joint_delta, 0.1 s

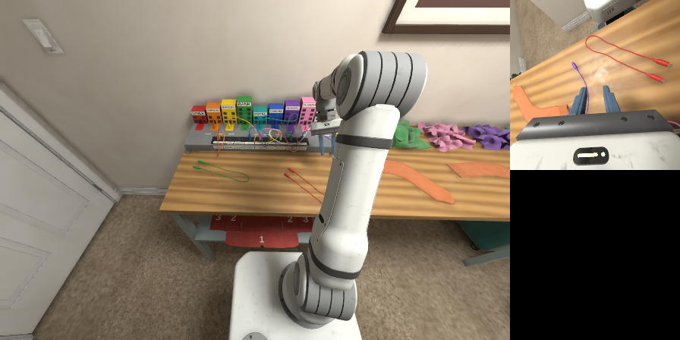R joints 9 28 92 -16 90 12, 496 -127 117, -52 -19 -83, 19 92 -33, 30. Torso joints 350. Base. Camera 1 151 578, 65 1 -76, 2 -100 0

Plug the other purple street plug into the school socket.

R523527516463546347500 B500500500
